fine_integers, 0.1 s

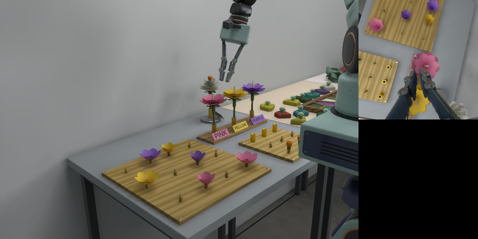R 541 -101 225, 6 27 -96, 85 50 19, 10. Base. Camera -254 817 475, 71 -62 -32, -67 -75 -4
54083,-10063,22539,-14786,-26445,-4104,1001,0,0,0

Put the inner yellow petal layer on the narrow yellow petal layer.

54083,-10064,23039,-14772,-26426,-4096,1000,-6,1,-1
